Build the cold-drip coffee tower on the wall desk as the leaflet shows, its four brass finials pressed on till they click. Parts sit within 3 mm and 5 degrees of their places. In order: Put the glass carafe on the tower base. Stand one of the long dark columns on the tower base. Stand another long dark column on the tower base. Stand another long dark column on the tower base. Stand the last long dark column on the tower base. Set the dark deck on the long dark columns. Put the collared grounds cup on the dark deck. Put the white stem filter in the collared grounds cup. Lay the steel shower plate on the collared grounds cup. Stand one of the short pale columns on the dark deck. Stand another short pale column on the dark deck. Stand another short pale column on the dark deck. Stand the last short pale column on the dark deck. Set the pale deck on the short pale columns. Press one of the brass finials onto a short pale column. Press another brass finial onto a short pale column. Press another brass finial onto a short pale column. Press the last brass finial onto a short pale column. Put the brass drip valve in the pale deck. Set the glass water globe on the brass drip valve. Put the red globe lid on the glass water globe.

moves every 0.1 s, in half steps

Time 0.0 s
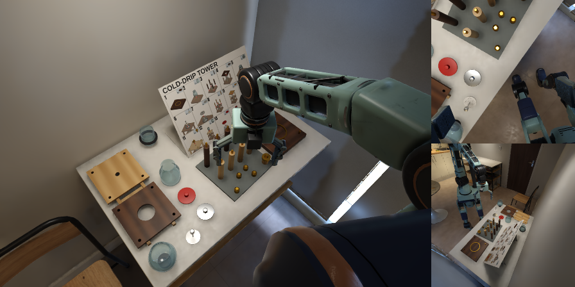C552 R521655352500600499600500500138e557550280

hold
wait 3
Re509500505
hold
hold
Re508500503
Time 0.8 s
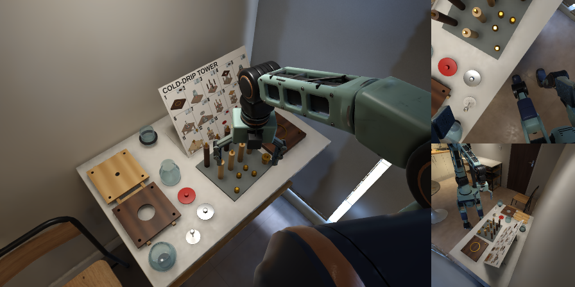C552 R521655352500600499600500500138e558550281

hold
hold
hold
hold
B502498506
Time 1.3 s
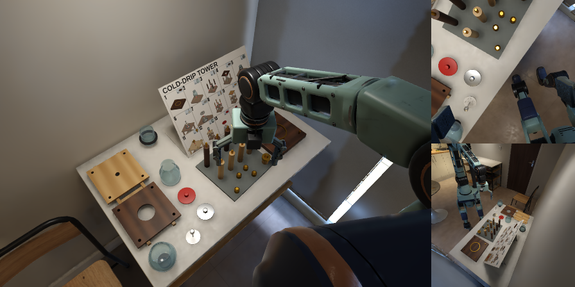C552 R521655352500600499600500500138e559550281

B505494517
B510490530
B514487541
B517484551
B519481559
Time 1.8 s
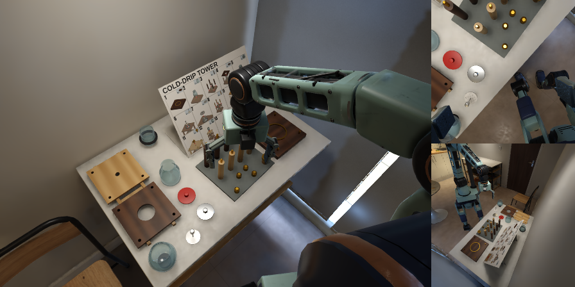C552 R515655352500600499599500512138e562550286

B522479566
B524477571
B526476575
B526476576
B525477575
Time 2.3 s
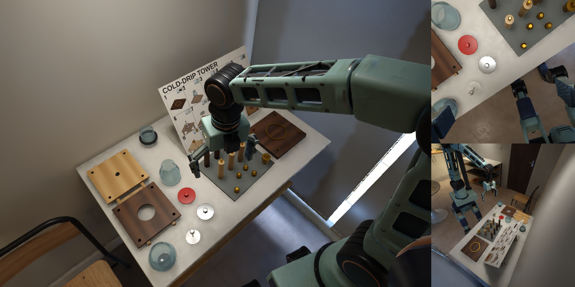C552 R504655349501600499592500539138e567550299

B524478572
B522479568
B520480561
B518482554
B515486544
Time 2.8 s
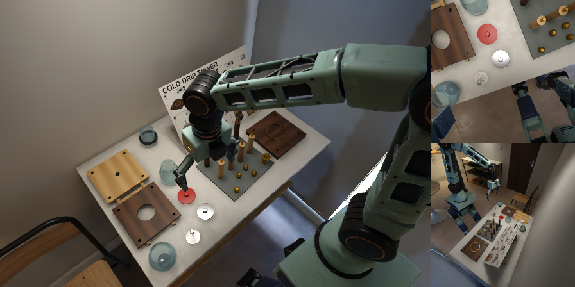C552 R495655343501600500580500560138e568550310

B511490534
B507493523
B503497510
hold
hold
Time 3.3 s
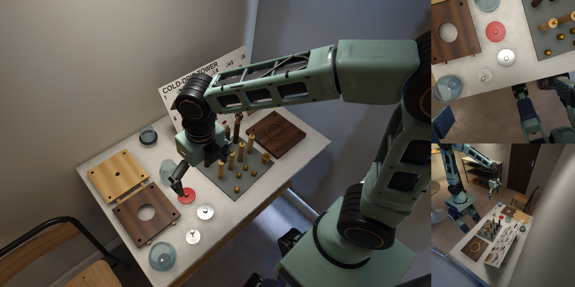C552 R492655341501600499575500566138e567550314

R490504513500500500460 B500500500
R479510528500498500460
R468522539500498500460
R464534545500498500460
R459546553500498500460
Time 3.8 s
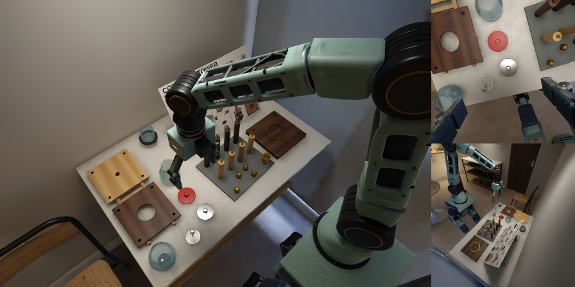C552 R486660349501600499574500567102e559552319

R453552560501498502500
R451554561501498502500
R451554561
R453556560503498501500
R451558561503496503500
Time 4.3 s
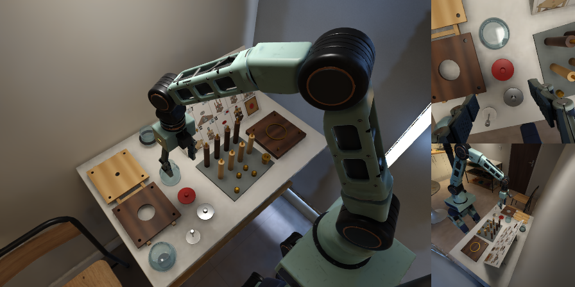C552 R473675365501600499573500568076e541562332

R452558558
R456558557501498502500
R460554551501498502500
R465548542501498502500
R475538530
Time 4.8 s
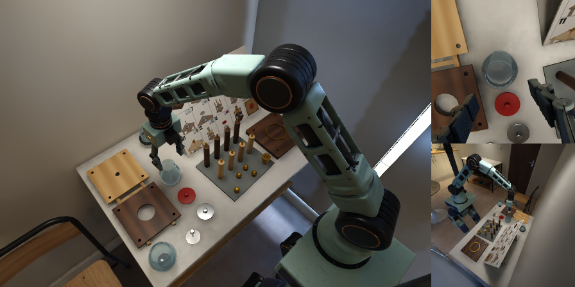C552 R461690380501600499571500570076e527576343

R485528517501498502500
R492514507
hold
hold
hold
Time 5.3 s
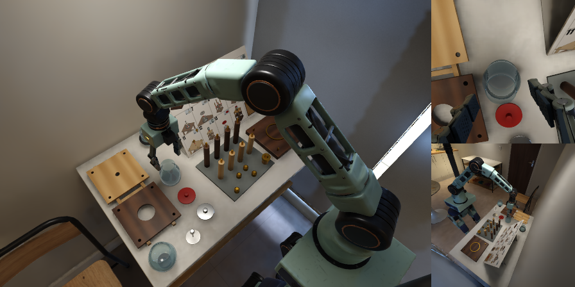C552 R459694382500600500571500571076e525579345

hold
R497510497
R494524496
R496536495502500499500
R499540498
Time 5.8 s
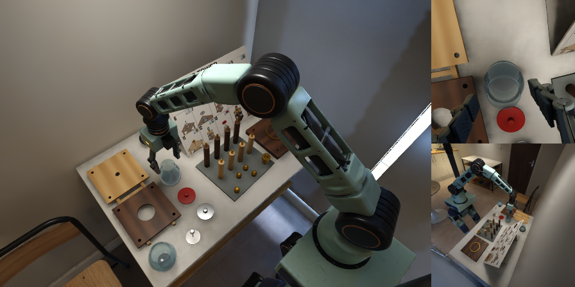C552 R458699381500600500571500571076e523581345

R500534500
R499524503
R501514502
R500506500
R500502500
